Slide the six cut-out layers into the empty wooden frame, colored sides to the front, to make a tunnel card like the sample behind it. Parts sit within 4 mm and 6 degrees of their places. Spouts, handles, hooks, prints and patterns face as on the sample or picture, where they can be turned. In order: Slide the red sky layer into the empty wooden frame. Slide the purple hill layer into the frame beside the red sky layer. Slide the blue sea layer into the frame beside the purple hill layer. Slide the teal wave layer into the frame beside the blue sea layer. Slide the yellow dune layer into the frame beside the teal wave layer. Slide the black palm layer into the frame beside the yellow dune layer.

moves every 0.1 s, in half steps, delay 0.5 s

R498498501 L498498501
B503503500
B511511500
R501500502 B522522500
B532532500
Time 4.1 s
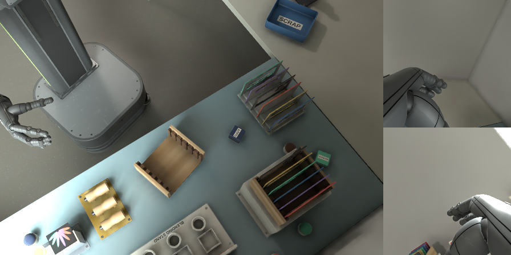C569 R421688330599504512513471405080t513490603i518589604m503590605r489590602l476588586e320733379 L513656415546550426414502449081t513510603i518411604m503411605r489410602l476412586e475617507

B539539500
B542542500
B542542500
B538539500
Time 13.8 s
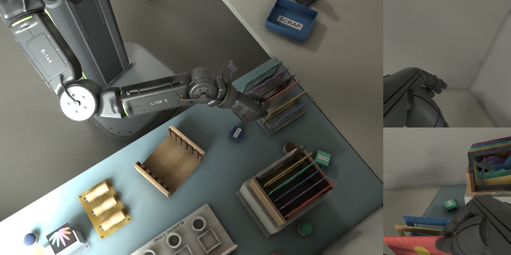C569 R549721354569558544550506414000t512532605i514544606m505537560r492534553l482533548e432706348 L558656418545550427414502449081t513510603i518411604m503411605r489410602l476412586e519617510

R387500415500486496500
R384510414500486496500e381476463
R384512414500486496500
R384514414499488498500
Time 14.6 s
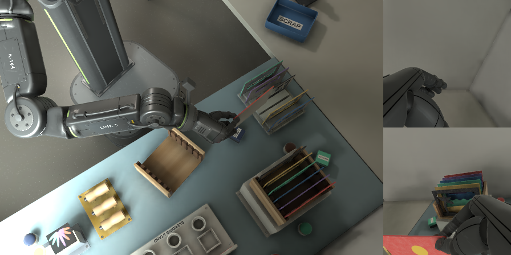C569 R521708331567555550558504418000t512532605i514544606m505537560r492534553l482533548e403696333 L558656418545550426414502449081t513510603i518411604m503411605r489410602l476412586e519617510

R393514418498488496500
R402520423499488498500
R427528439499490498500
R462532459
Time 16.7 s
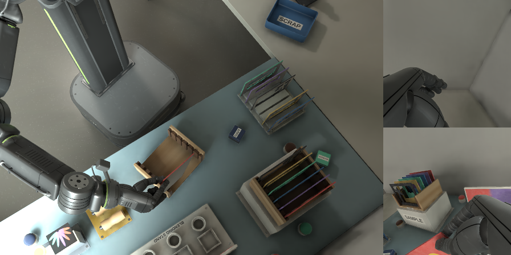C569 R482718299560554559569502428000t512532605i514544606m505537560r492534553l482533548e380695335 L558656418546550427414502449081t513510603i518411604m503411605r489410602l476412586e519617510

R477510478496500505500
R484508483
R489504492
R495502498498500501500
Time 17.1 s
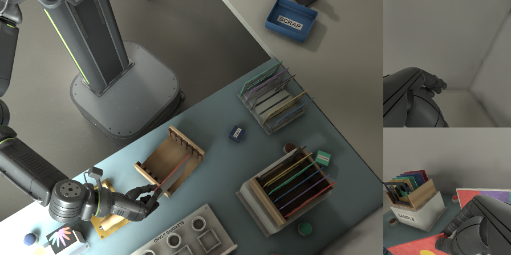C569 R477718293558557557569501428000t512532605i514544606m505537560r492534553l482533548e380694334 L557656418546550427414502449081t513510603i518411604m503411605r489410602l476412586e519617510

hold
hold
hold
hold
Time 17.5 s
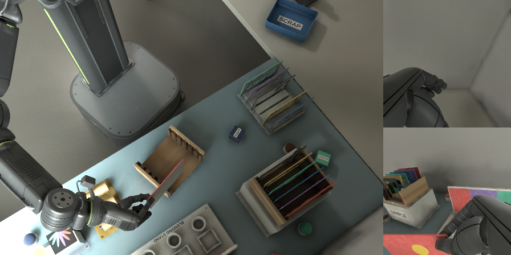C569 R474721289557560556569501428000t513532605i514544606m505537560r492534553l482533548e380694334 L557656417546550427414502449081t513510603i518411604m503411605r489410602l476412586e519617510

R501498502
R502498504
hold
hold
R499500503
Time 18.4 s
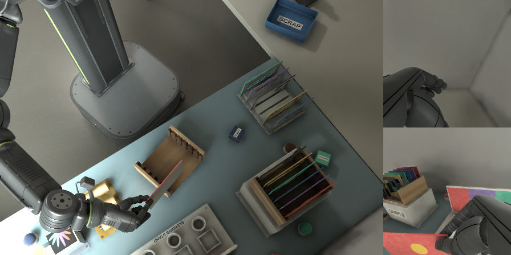C569 R473721289557560556569501428000t513532605i514544606m505537560r492534553l482533548e380694334 L557656418546550427414502449081t513510603i518411604m503411605r489410602l476412586e519617510

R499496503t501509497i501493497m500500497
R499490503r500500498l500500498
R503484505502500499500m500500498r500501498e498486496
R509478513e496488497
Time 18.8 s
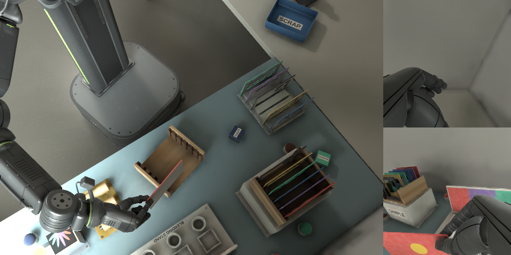C569 R473721289557560556569501428000t513533604i514544606m505537559r492534552l482533547e380694334 L557656417546550427414502449081t513510603i518411604m503411605r489410602l476412586e519617510

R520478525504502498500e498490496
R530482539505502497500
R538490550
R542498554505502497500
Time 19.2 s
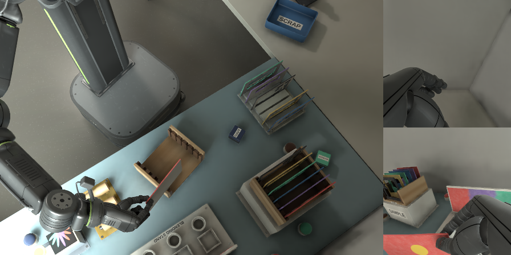C569 R474719289557560556569502428000t513534604i514545606m505537556r492535550l482534545e380694334 L557656417546550427414502449081t513510603i518411604m503411605r489410602l476412586e519617510

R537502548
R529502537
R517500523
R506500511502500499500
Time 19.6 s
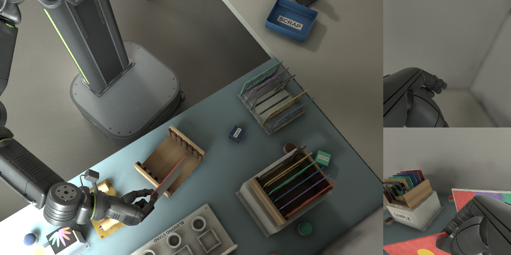C569 R478717294558558557569503427000t513534604i514545606m505537556r492536549l482534545e379692334 L557656417546550427414502449081t513510603i518411604m503411605r489410602l476412586e519617510

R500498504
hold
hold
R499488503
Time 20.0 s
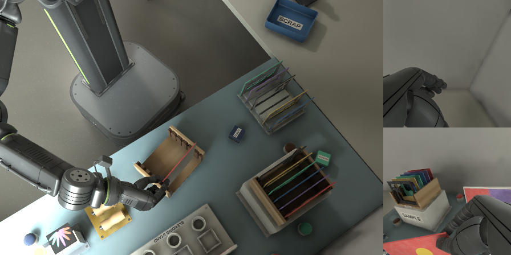C569 R484718301559557558568503427000t513534604i514545606m505537556r492536549l482534545e379693334 L558656418546550427414502449081t513510603i518411604m503411605r489410602l476412586e519617510

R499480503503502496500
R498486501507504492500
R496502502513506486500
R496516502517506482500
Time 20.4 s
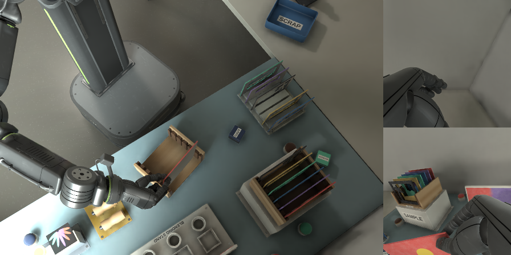C569 R484718301559556558568504427000t513534604i514545606m505537556r492536549l482534545e379693334 L557656417546550427414502449081t513510603i518411604m503411605r489410602l476412586e519617510

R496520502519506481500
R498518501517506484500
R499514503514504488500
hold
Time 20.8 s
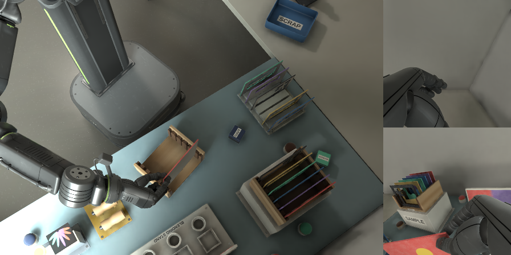C569 R484716301563550559567504426000t513534604i514545606m505537556r492536549l482534545e379694335 L558656418546550427414502449081t513510603i518411604m503411605r489410602l476412586e519617510

R499502503
hold
hold
R497500504499502498500
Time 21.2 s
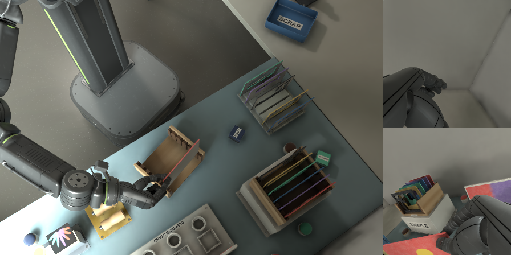C569 R484719301569539561565505424000t513534604i514545606m505537556r492536549l482534545e378699337 L557656417546550427414502449081t513510603i518411604m503411605r489410602l476412586e519617510

R497502504501504497500
R497506504
R499508503503504496500
R499512503
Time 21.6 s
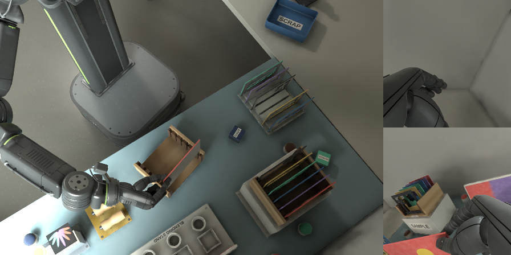C569 R484719301569537562565505424000t513534604i514545606m505537556r492536549l482534545e379700337 L557656418546550427414502449081t513510603i518411604m503411605r489410602l476412586e519617510

R498512501500502500500
R499508503492500506500
R500504504484500513500
R504500507482500517500
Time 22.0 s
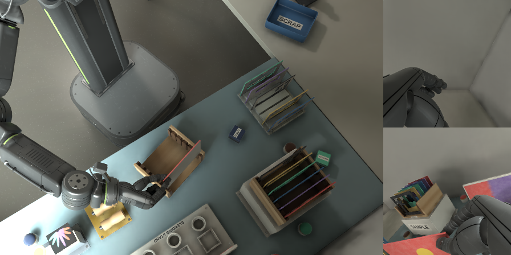C569 R484720301571535561563505423000t513534604i514545606m505537556r492536549l482534545e378701338 L557656418546550427414502449081t513510603i518411604m503411605r489410602l476412586e519617510

R505500509483500516500
hold
hold
hold
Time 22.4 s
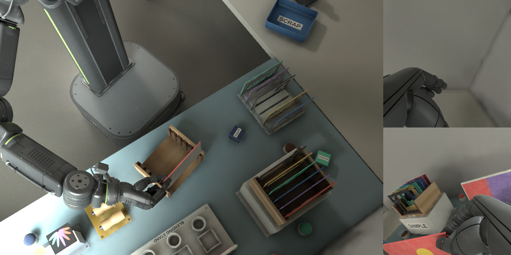C569 R484722302570541558563504422000t513534604i514545606m505537556r492536549l482534545e378700338 L558656417546550427414502449081t513510603i518411604m503411605r489410602l476412586e519617510

R499498503
hold
R499500503
R499508503
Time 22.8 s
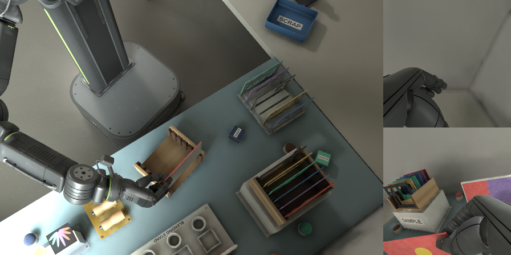C569 R484723302568548556562503422000t513534604i514545606m505537556r492536549l482534545e377697336 L558656418546550427414502449081t513510603i518411604m503411605r489410602l476412586e519617510

R499518503
R498532501e508512502
R498542501502500499500
R496550500
R496548500503500496500
R497538499
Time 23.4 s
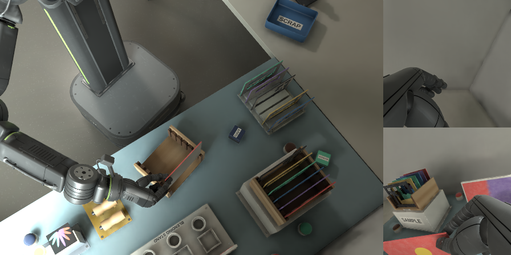C569 R484724302568548556563503422000t513534604i514545606m505537556r492536549l482534545e377698337 L557656418546550427414502449081t513510603i518411604m503411605r489410602l476412586e519617510

R497526499
R498514501
hold
hold
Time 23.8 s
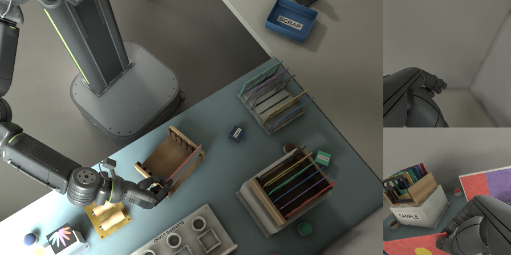C569 R484732302568547556563503422000t513534604i514545606m505537556r492536549l482534545e379702338 L558656418545550427414502449081t513510603i518411604m503411605r489410602l476412586e519617510

hold
hold
Rt500504499i500496499
Rt499500500i500500501
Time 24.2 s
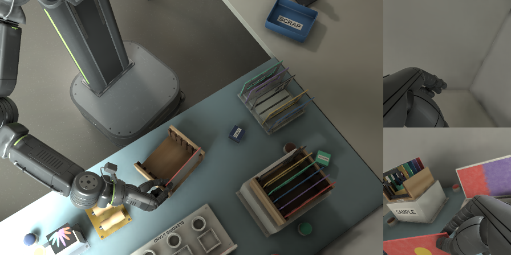C569 R484735302568546557563503422000t513534604i514545605m505537556r492536549l482534545e380704339 L558656418546550427414502449081t513510603i518411604m503411605r489410602l476412586e519617510

Rt500499500i500501500
Rt500498500i500501499
Rt500498500i500503500
Rt500498500i499505500
Rt500498499i499507499
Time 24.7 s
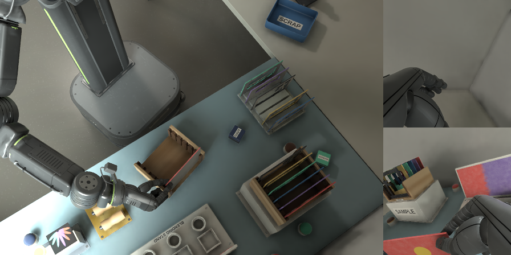C569 R484735302568546557563503422000t513534604i514545606m505537556r492536549l482534545e380704339 L558656418546550427414502449081t513510603i518411604m503411605r489410602l476412586e519617510

Ri499508498
Rt500499500i499505499m500500502r500500502l500500501
Ri500503500l500499502
Ri500500501
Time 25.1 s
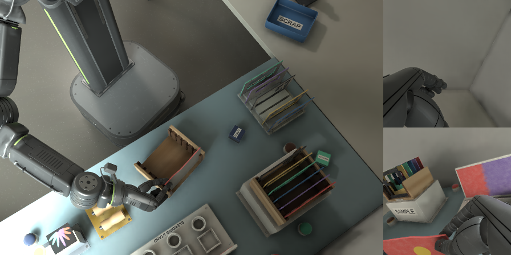C569 R484735302568546557563503422000t513530605i514544606m505537556r492536549l482534545e380704339 L557656418546550427414502449081t513510603i518411604m503411605r489410602l476412586e519617510

R500496500m500500502r500500502l501499502
R495492496l500500501
R487486489m500500502l500500501
R483472489m500500502r500500502l500500502
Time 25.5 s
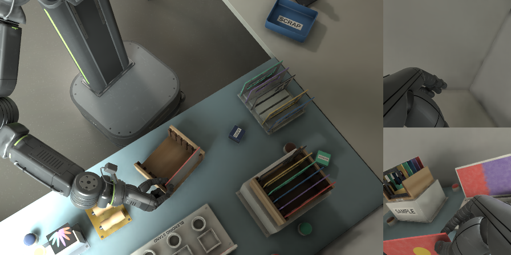C569 R484735302568546557563503422003t513529604i513551605m505537557r492535551l482533546e380704339 L558656418546550427414502449081t513510603i518411604m503411605r489410602l476412586e519617510

R485454497
R508442523499500503500m500500502
R541442555497502504500m500500502r500499501
R570454585498504505500
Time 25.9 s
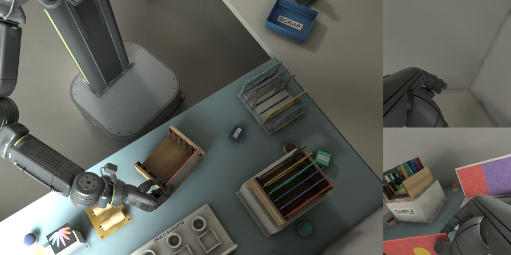C569 R483735301568546557563503422002t513529604i513551605m505537559r492535553l482532548e380704339 L558656418546550427414502449081t513510603i518411604m503411605r489410602l476412586e519617510

R587470601497504506500e526460477
R591482608497504506500r500499501e542470478
R592490610497504506500e556494486
R592494610497504506500
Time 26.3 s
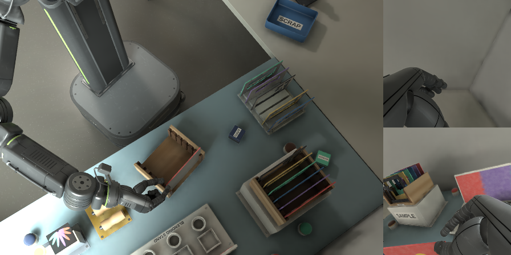C569 R484727303568547556562503422002t513529604i513551605m506536561r492535554l482532549e377699337 L557656417546550427414502449081t513510603i518411604m503411605r489410602l476412586e519617510

R591494608495506507500
R593496607494506506500
R592494605494508506500
R592496605495508507500e604552531
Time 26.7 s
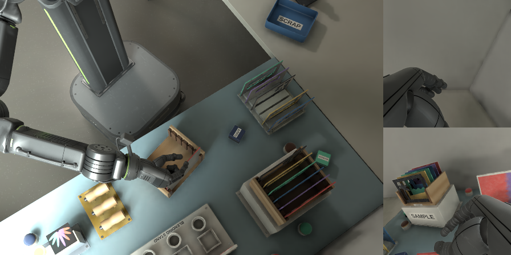C569 R497723318567551554560504420002t513529604i513551605m506536562r492534555l482532550e383694334 L558656418546550427414502448081t513510603i518411604m503411605r489410602l476412586e519617509

R590496606495506507500e609542535
R588502603495506507500e610534541
R584514598494504506500e605532549
R570530581496504505500e585530550
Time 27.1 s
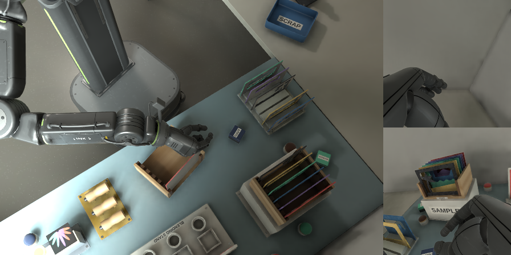C569 R515723339566556550558504419002t513529604i513551605m506536562r492534556l482532550e397703336 L558656418546550427414502448081t513510603i518411604m503411605r489410602l476412586e519617509

R552548561e560530545
R536552538
R527544524
R521530518
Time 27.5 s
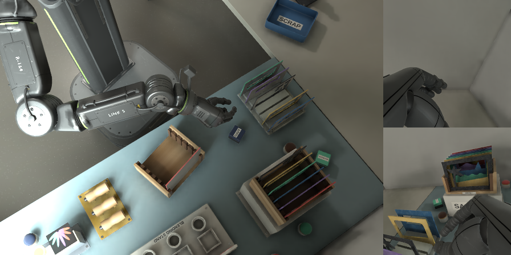C569 R531724356565560546555504416002t513529604i513551605m506536562r492534556l482532550e416710343 L558656418546550427414502448081t513510603i518411604m503411605r489410602l476412586e519617510

R517520516
R513514511
hold
R501502502
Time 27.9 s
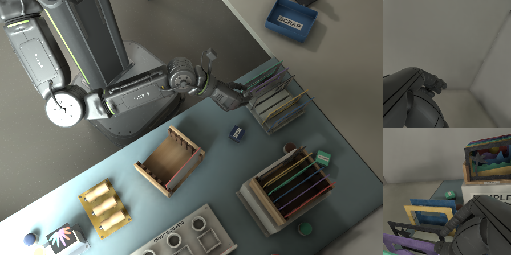C569 R539731364565561545554504416002t513529604i513551605m506536562r492534556l482532550e424714350 L558656418545550427414502448081t513510603i518411604m503411605r489410602l476412586e519617510

hold
hold
hold
hold
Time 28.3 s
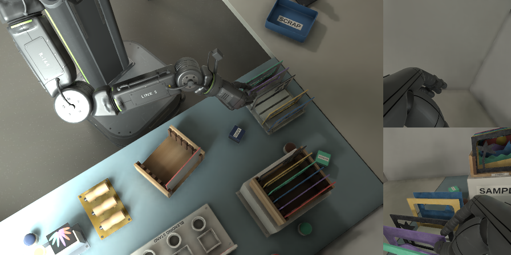C569 R542735367565561545554504416002t513529604i513551605m506536562r492534556l482532550e427716353 L558656418545550427414502448081t513510603i518411604m503411605r489410602l476412586e519617510

R496498497
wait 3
Rt500502500i500497500
Rt500505500i500495500
Ri501495500
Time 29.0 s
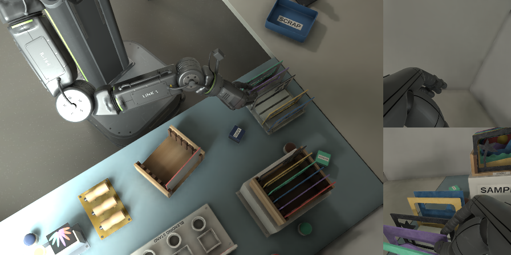C569 R542735367565561545554504416002t513529604i513551605m506536562r492534556l482532550e427716353 L558656418545550426414502449081t513510603i518411604m503411605r489410602l476412586e519617510

Rt500505500i501494500
Rt500505500
R497486499502502499500t500503499i500496499
R497472499504504495500t501505498i501494498m500500498r500500498l500501499
R498444496508506494500m500500497l501500498
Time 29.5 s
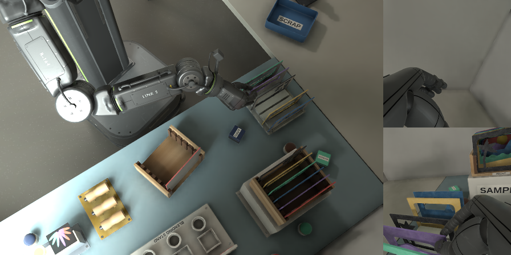C569 R542735367565561545554504416000t513532604i514547606m506536562r492534556l482532550e427716353 L558656418545550427414502449081t513510603i518411604m503411605r489410602l476412586e519617510

R494420494509508491500t500508498i501493498r500500497l501500498e502484487
R487396484509508491500t500508498m500500497l500500498e500470475
R476388476
R459394461t501507498i501492498m500500498r500501498l500501499
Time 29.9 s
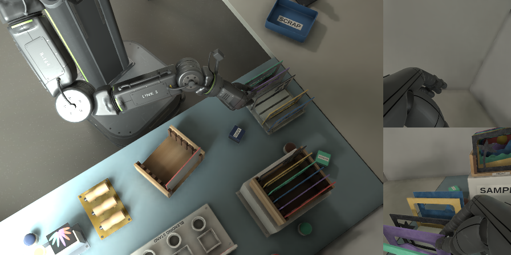C569 R542734366566561545553504416000t513533605i514545606m506536562r492534556l482532550e427715352 L558656418545550427414502449081t513510603i518411604m503411605r489410602l476412586e519617510

R439410444501496497500
R421440428501490497500
R410468416500486496500e399464447
R403488411500486496500e388462451
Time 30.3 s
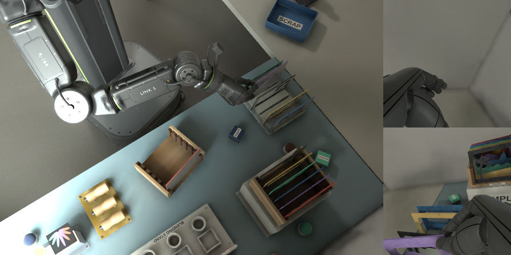C569 R541720365570556544550506414000t512534605i514545606m506537558r492534553l482533547e426712349 L558656418545550426414502449081t513510603i518411604m503411605r489410602l476412586e519617510

R402496409500486496500
R402498409500486496500
R402498409500484496500
R402496409498484496500
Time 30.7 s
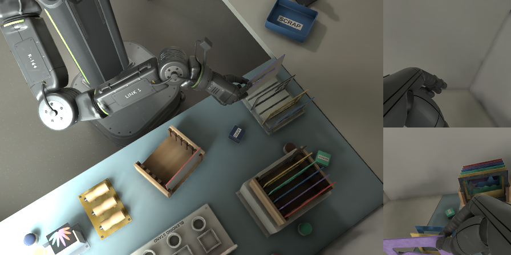C569 R531706355570554547552506415000t512534605i514544606m506537557r492535551l482534546e415705340 L558656418545550426414502449081t513510603i518411604m503411605r489410602l476412586e519617510

R404496408498486496500
R405498410501486497500
R408500411501488497500
R413502417501490497500
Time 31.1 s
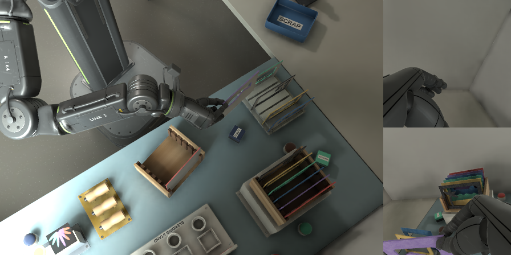C569 R515705340567552552559504420000t512534605i514544606m506537557r492535551l482534546e395698334 L558656418545550426414502449081t513510603i518411604m503411605r489410602l476412586e519617510

R420504422499492498500t502507498i501493498r499500499l500500499
R429510429
R436512434
R451512449
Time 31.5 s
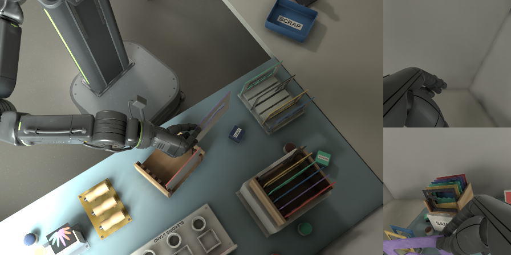C569 R496705322563551558566503425000t512534605i514544606m506537557r492535551l482534546e381692333 L558656418545550426414502449081t513510603i518411604m503411605r489410602l476412586e519617510

R465508464
R479504482
hold
hold
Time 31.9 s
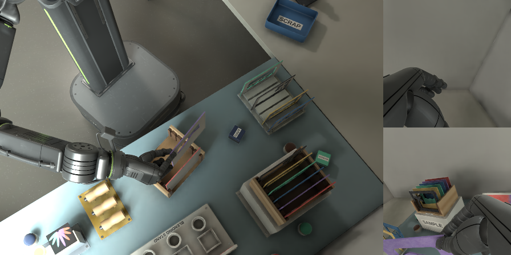C569 R483707309561551560569502428000t512533605i514544606m506537557r491534550l482534545e375691335 L557656418545550427414502449081t513510603i518411604m503411605r489410602l476412586e519617510

hold
hold
hold
R502498504
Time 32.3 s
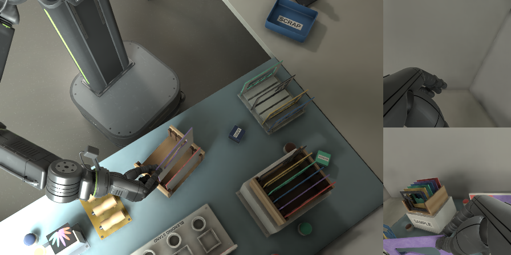C569 R479708304561551560569502428000t512533605i514544606m506537557r491534550l482534545e373692335 L557656417546550427414502449081t513510603i518411604m503411605r489410602l476412586e519617510

hold
hold
hold
hold
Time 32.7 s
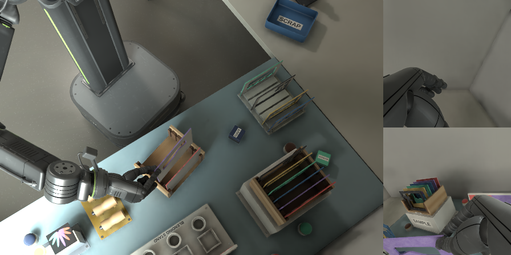C569 R479708304561551560569502428000t512533605i514544606m506537557r491534550l482534545e373692335 L557656417546550427414502449081t513510603i518411604m503411605r489410602l476412586e519617510

R499512503504502498500
R500528504506506499500
R500548504509508500500
R500556504510508502500
